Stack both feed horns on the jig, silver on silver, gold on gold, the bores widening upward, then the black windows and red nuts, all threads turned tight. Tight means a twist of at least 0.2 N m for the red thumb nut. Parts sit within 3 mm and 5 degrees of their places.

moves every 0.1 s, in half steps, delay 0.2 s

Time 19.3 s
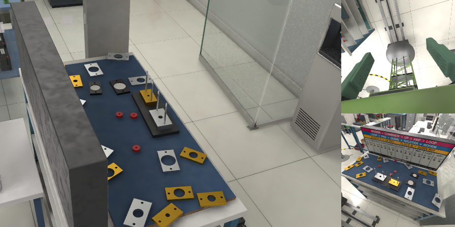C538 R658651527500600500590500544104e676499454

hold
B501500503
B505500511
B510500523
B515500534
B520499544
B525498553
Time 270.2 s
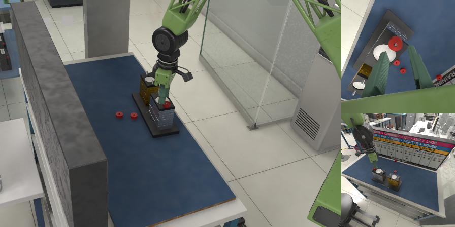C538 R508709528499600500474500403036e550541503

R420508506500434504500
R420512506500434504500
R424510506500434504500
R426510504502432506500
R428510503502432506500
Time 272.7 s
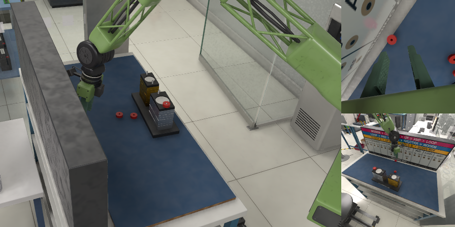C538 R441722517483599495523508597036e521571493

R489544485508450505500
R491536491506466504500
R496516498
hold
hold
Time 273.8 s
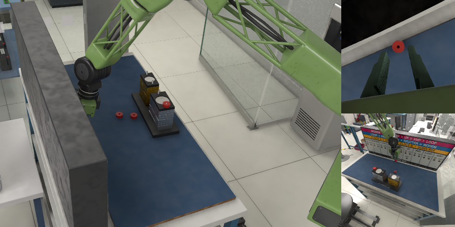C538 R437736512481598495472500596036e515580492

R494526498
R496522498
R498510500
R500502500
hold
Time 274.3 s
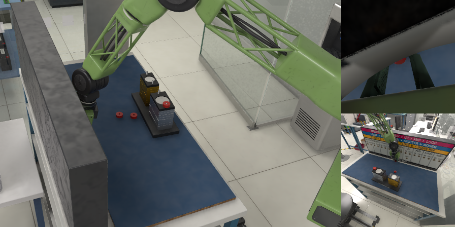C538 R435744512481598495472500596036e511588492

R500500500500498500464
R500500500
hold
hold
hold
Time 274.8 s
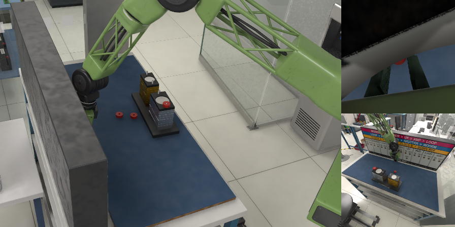C538 R435745512481598495471500596027e511588492

hold
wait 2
R506474502500496500500
R514448505500490500500
R529424510502480498500
R539418517504472496500
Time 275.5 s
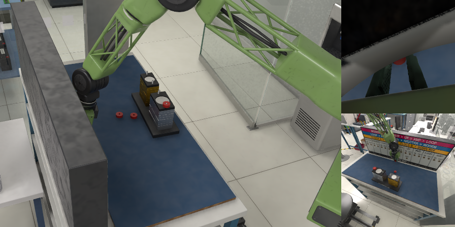C538 R436743512481598494470500595026e512587492

R552418524504462496500
R565426531504452496500
R575440537504444494500
R581450540504440494500
R583458542504438494500
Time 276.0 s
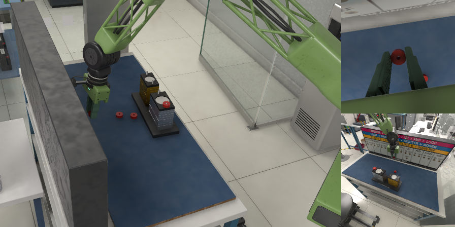C538 R448722517485599492443498582026e523568495

R584462544504438496500
R584462544502438496500
R584462544500438496500
R583462542498438494500
R583462542498438496500
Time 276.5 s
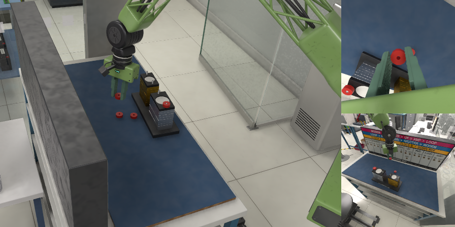C538 R470710528495599490407499537025e537555503

R584464544496438496500
R581466542494438496500
R573480539494438496500
R565494533494440498500
R544514523494450498500
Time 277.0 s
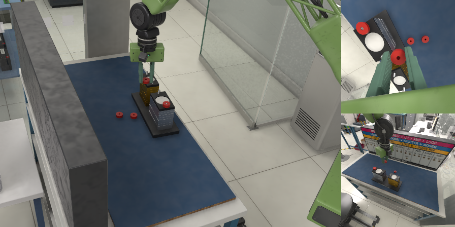C538 R493700540505599486402502479025e550546510

R525528512494462498500
R510524503496478500500
hold
R500498500500500500500
hold
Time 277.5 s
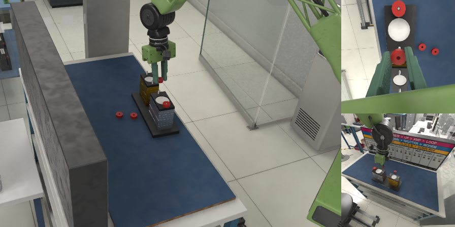C538 R504703545511598484419500441025e553547516

hold
R500524500
R500544500
R498544500
R500526500
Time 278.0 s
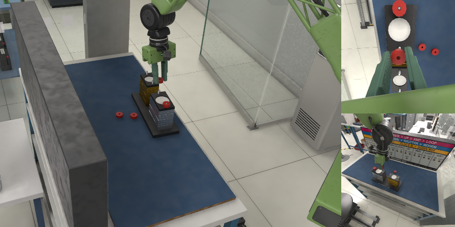C538 R504704545511598484419500441025e552548516

R502514500
R500512500
R500508500
R500506500
R500506500
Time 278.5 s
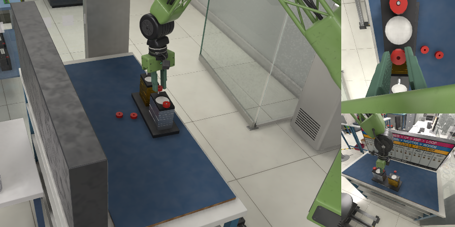C538 R504712545512598484419500441025e549553519

R500506500
hold
hold
R500500500
hold
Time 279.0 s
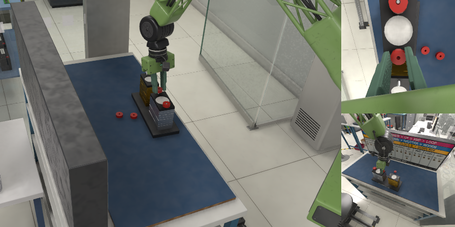C538 R504713545511598484419500441025e548554519

hold
R500502500
R500506500500500500510
R500506500500500500509
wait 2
R500500500502498502500
R498502502509490507500
R498502504517482513500
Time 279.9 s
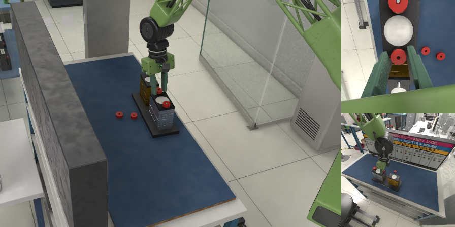C538 R504714545511598484419500441034e547555519

R496502504521480516500
R496502504517482517500
R496500504511488509500
hold
hold
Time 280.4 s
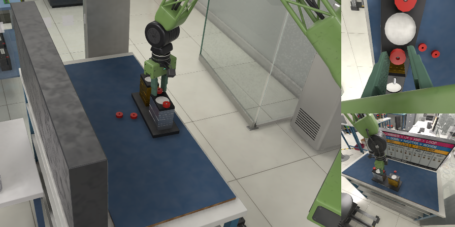C538 R503715546501600498428500430034e549550516

R502500500500500500466
hold
hold
hold
hold
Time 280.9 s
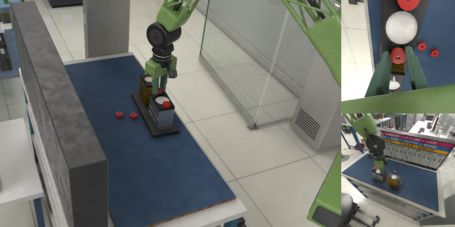C538 R503715546500600500430500429025e549550515

hold
R500502500
R500504500500506500500
R500504500500534500500
R500504500500564500500
R500504500500578500500
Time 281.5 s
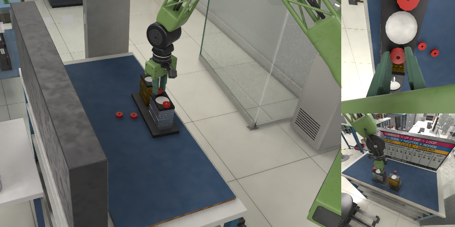C538 R503715546500600500428500430024e549550515

R500504500500580500500
R500504500500582500500
R500504500500582500500
R500504500500580500500
R500504500500580500500
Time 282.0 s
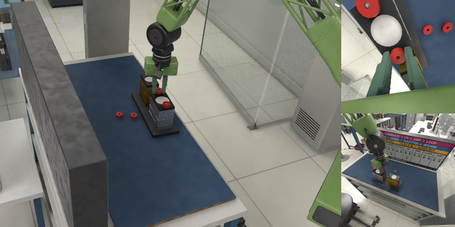C538 R503715546500600500400500491024e549550515

R500504500500582502500
R500504500500582502500
R500504500500582500500
R500504500500582500500
R500504500500582500500
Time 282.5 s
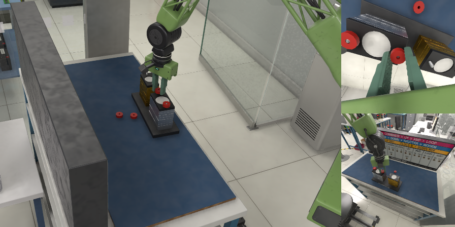C538 R503715546500600500421500562024e549550515

R500504500500580500500
R500504500500580500500
R500504500500582500500
R500504500500582500500
R500504500500582500500
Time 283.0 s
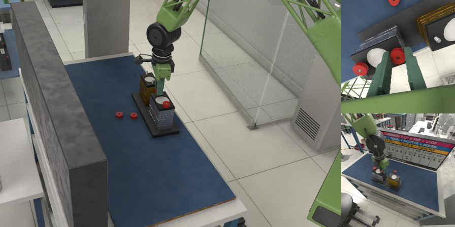C538 R503715546500600500485500599024e549550515

R500504500500582500500
R500504500500580500500
R500504500500580500500
R500504500500582500500
R500504500500582500500
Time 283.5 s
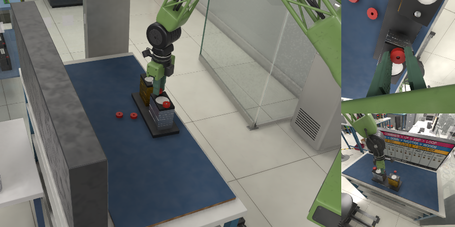C538 R503715546500600500558500582024e549550515

R500502500500582500500
R500502500500582500500
R500502500500580500500
R500502500500580500500
R500502500500580500500
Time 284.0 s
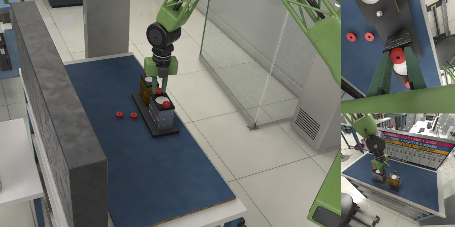C538 R503715546500600500598500519024e549550515

R500502500500580500500
R500502500500580500500
R500502500500580500500
R500502500500580500500
R500502500500580500500
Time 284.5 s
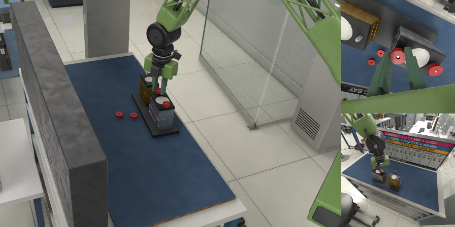C538 R503715546500600500584500446024e549550515

R500502500500580500500
R500502500500580500500
R500502500500580500500
R500502500500580500500
R500502500500580500500
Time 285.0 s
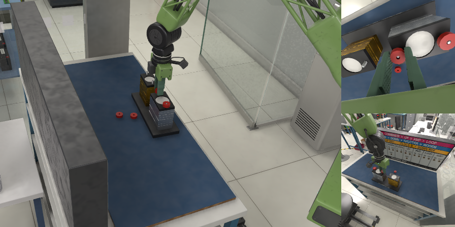C538 R503715546500600500524500403024e549550515

R500502500500574500510
R500502500500546500500
R500502500500516500500
hold
R500500500500494500500
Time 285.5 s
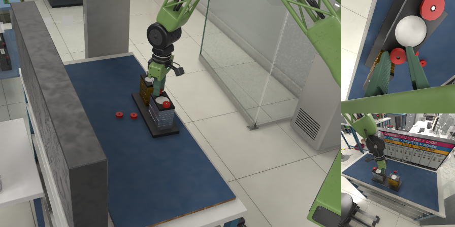C538 R503715546500600500460500408034e549550515

R500500500500466500500
R500500500500436500500
R500498500500422500500
R500500500500420500500
R500500500500420500500
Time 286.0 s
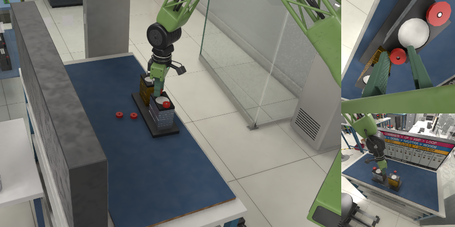C538 R503715546500600500476500403034e549550515

R500500500500420500500
R500498500500420500500
R500500500500420500500
R500500500500420500500
R500500500500420500500
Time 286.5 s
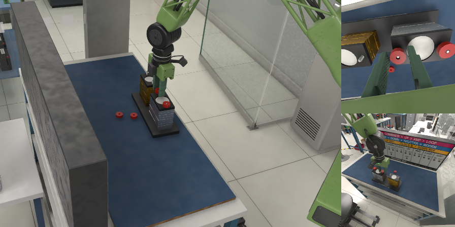C538 R503715546500600500556500417034e549550515

R500500500500422500500
R500500500500422500500
R500500500500420500500
R500500500500420500500
R500500500500420500500
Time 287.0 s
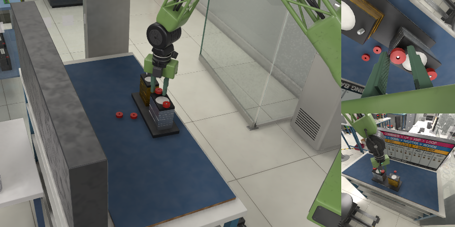C538 R503715546500600500597500478034e549550515

R500500500500420500500
R500500500500420500500
R500500500500420500500
R500500500500420500500
R500500500500422500500
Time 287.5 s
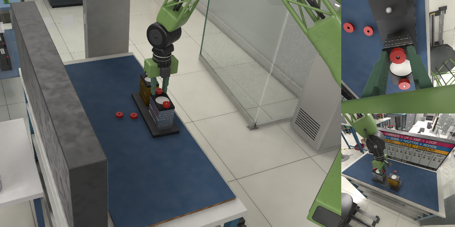C538 R503715546500600500586500551034e549550515

R500500500500422500500
R500500500500420500500
R500500500500420500500
R500500500500420500500
R500500500500420500500
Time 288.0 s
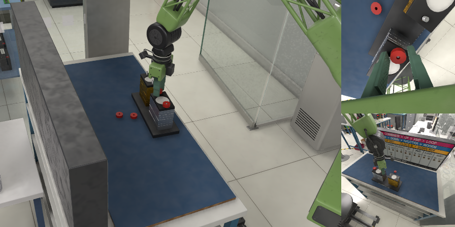C538 R503715546500600500527500596034e549550515

R500500500500420500500
R500500500500420500500
R500500500500420500500
R500500500500420500500
R500500500500420500500
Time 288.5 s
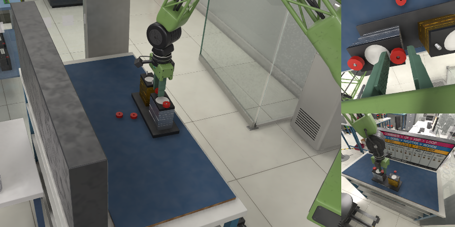C538 R503715546500600500453500588034e549550515

R500500500500420500500
R500500500500422500500
R500500500500422500500
R500500500500420500500
R500500500500420502500
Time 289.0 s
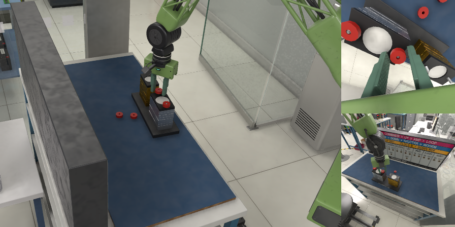C538 R503715546500600500405500532034e549550515

R500500500500420502500
R500500500500420500500
R500500500502420500500
R500500500502426500500
R500500500500454500500
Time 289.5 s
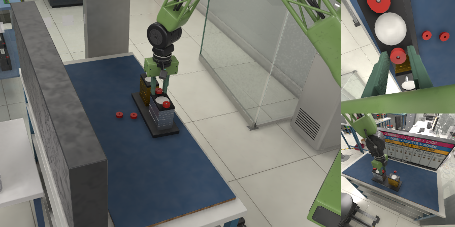C538 R503715546500600500409500458034e549550515

hold
hold
R502500500500500500466
hold
R500500500
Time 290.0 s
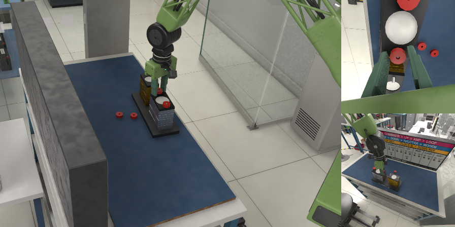C538 R503715546500600500430500429034e549550515

hold
hold
hold
R500498500500534500500
R500498500500568500500
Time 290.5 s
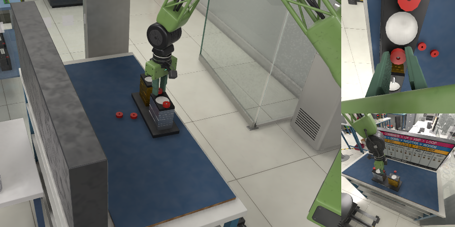C538 R503715546500600500430500429026e549550515

R500498500500580500500
R500498500500580500500
R500498500500580500500
R500498500500580500500
R500498500500580500500
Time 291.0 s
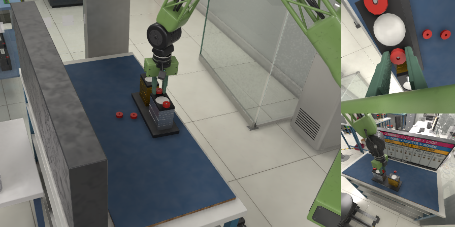C538 R503715546500600500405500469026e549550515

R500498500500580500500
R500498500500580500500
R500498500500580500500
R500498500500580500500
R500498500500580500500
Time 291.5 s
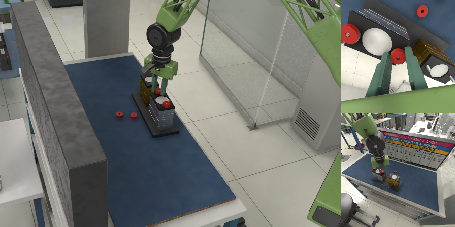C538 R503715546500600500413500550026e549550515

R500498500500580500500
R502498500500580500500
R502498500500578500500
R502498500500578500500
R502498500500580500500
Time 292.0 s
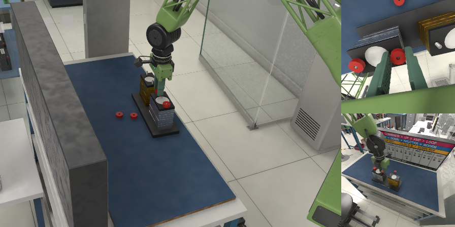C538 R503715546500600500465500594026e549550515

R502498500500580500500
R502498500500580500500
R502498500500580500500
R502498500500580500500
R502498500500580500500
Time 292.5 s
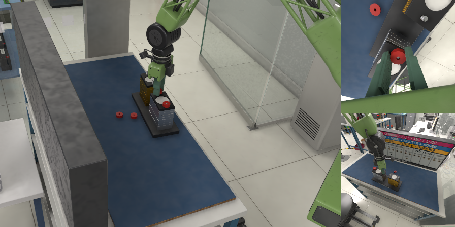C538 R503715547500600500545500589026e549550515

R500498500500580500500
R500498498500580500500
R500498498500580500500
R500498500500580500500
R500498500500580500500
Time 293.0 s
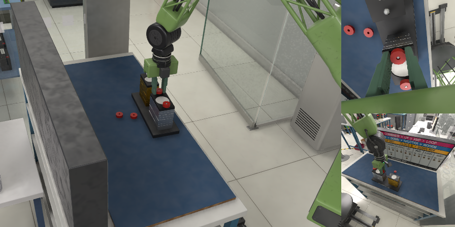C538 R503715547500600500594500534026e549550515

R500498500500580500500
R500498498500580500500
R500498498500580500500
R500498498500580500500
R500498500500580500500
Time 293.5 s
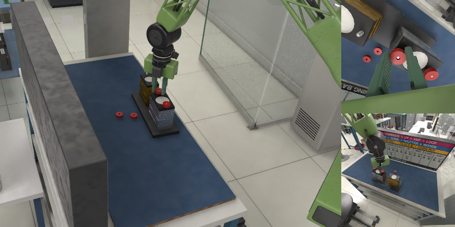C538 R503715547500600500591500460026e549550515

R500498500500580500500
R500498500500580500500
R500498500500580500500
R498498500500580500500
R498498500500580500500
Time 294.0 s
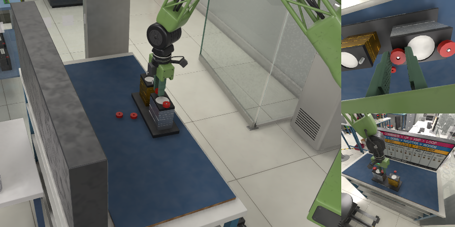C538 R503715547500600500545500411026e549550515

R498498500500580500500
R500498500500574500510
R500498500500546500508
hold
hold
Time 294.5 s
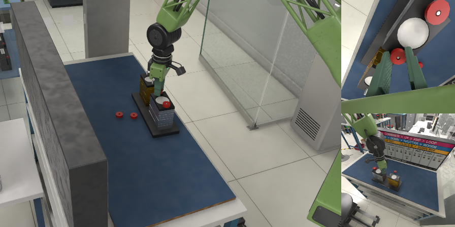C538 R503715546500600500466500406028e549550515

R500500500500494500500
R500500500500466500500
R500500500500436500500
R500500500500422500500
R500500500500420500500
